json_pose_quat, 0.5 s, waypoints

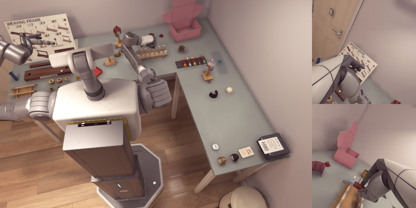R 770 -272 888, 19 -38 -91, 16 -90 41, 4, tips 16 34 135, 17 60 135, 7 49 68, -11 46 60. L 542 340 1198, 66 -62 -43, -63 -76 14, 104, tips 9 10 133, 25 -112 135, 6 -113 135, -11 -113 131. Base. Camera -411 -188 1954, 53 -4 -85, -9 -100 -1
{"right": {"position": [0.770, -0.272, 0.888], "rotation": [0.203, 0.971, 0.097, 0.075], "gripper": 0.004, "thumb": [0.016, 0.034, 0.135], "index": [0.017, 0.060, 0.135], "middle": [0.007, 0.049, 0.068], "ring": [-0.011, 0.046, 0.060]}, "left": {"position": [0.542, 0.340, 1.198], "rotation": [0.236, 0.808, -0.250, 0.479], "gripper": 0.104, "thumb": [0.009, 0.010, 0.133], "index": [0.025, -0.112, 0.135], "middle": [0.006, -0.113, 0.135], "ring": [-0.011, -0.113, 0.131]}, "base": [0.000, 0.000, 0.000]}

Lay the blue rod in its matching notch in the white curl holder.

{"right": {"position": [0.771, -0.272, 0.881], "rotation": [0.201, 0.972, 0.099, 0.077], "gripper": 0.000, "thumb": [0.012, 0.049, 0.130], "index": [0.020, 0.048, 0.131], "middle": [0.007, 0.048, 0.068], "ring": [-0.011, 0.045, 0.061]}}
